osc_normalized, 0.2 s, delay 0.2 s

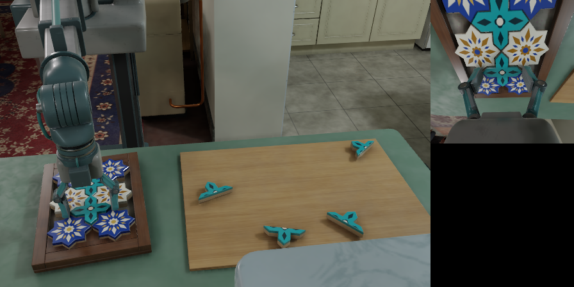R 724 108 43, 0 0 -100, -10 99 0, 77. Camera 1363 269 637, -80 10 -59, 13 99 0

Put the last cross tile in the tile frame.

[0.000, 0.000, 0.000, 0.000, 0.000, 0.000, -0.92]
